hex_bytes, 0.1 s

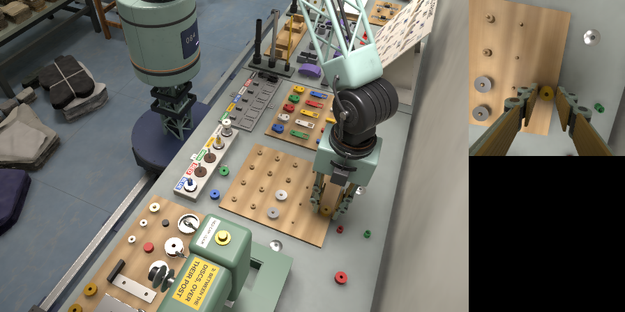R 234 770 486, 0 100 0, 92 0 -39, 37. Base. Camera 1590, 0 76 65, 100 0 0

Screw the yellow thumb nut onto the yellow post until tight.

7FF80280B800800800CAB800800800
